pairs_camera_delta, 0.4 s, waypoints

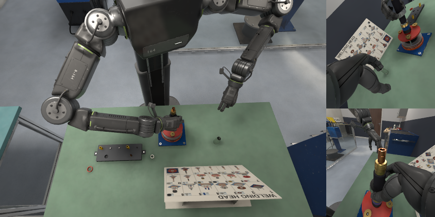R 50 44 780, 11 -13 99, 99 12 -9, 39, tips 12 11 105, 20 62 105, 5 63 105, -8 36 47, -18 35 43. L 301 -22 831, 2 46 89, 40 -82 42, 46, tips 13 -10 105, 20 -69 106, 6 -69 106, -9 -34 55, -18 -33 50. Base. Camera 936, -2 -46 -89

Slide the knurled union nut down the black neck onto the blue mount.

R: position x=+1 y=+20 z=+39 rotation rx=-0.3 ry=-0.6 rz=+0.5 grip=-14 thumb thumb_x=+1 thumb_y=+17 thumb_z=-2 index index_x=+0 index_y=-7 index_z=-2 middle middle_x=+0 middle_y=-9 middle_z=-2 ring ring_x=+1 ring_y=-1 ring_z=+1 little little_x=+0 little_y=+0 little_z=+0 | L: position x=-1 y=+0 z=+0 rotation rx=+0.1 ry=+0.2 rz=+0.3 thumb thumb_x=+0 thumb_y=+0 thumb_z=+0 index index_x=+0 index_y=+0 index_z=+0 middle middle_x=+0 middle_y=+1 middle_z=+0 ring ring_x=+0 ring_y=+0 ring_z=+0 little little_x=+1 little_y=+0 little_z=-2 | base forward=+0 left=+0 turn_left=+0.0
